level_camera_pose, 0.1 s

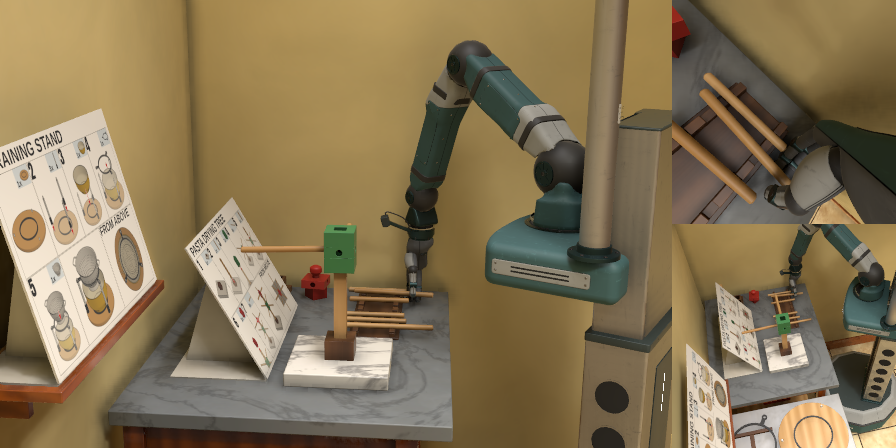R 182 727 2087, -7 80 -60, 9 60 79, 19, tips 15 30 124, 22 63 125, 4 64 125. Base. Camera 754, 0 26 97, 100 0 0
R546682772493580440509560579019t500500500i500500500m500500500 B500500500

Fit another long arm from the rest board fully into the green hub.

R546681772490580441514560579018i500499500
